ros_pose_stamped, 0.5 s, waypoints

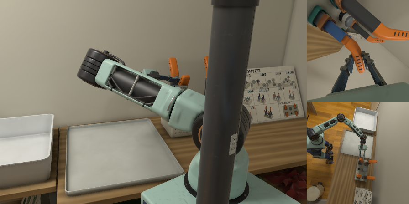R 561 -328 262, -19 -97 -17, 78 -25 58, 31. Base. Camera -317 415 608, 77 -52 -35, -56 -83 1
pose: {position: {x: 0.5609, y: -0.3275, z: 0.2617}, orientation: {x: 0.711, y: 0.279, z: -0.349, w: 0.543}}
gripper: {position: 0.0310}
base: {forward: 0.0000, left: 0.0000, turn_left: 0.000}

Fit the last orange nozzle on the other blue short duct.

pose: {position: {x: 0.5606, y: -0.3273, z: 0.2395}, orientation: {x: 0.709, y: 0.287, z: -0.348, w: 0.543}}
gripper: {position: 0.0000}
base: {forward: 0.0001, left: -0.0003, turn_left: 0.000}
